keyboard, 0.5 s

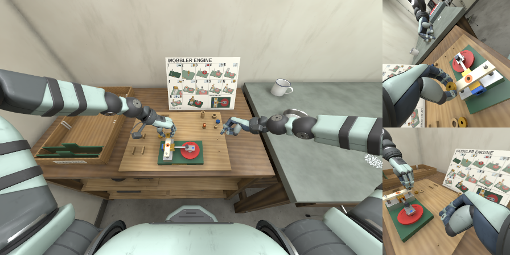R 137 455 315, -67 69 -25, -35 0 94, 0, tips 18 37 68, 14 41 105, 5 37 62, -9 34 56. L -106 480 322, 0 100 -2, -98 0 -22, 17, tips 13 -24 104, 20 -53 105, 6 -54 106, -8 -36 47. Base. Head 0 53. Camera 596, 0 80 60, 100 0 0

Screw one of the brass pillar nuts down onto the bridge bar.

R> d1 L> e60 x15
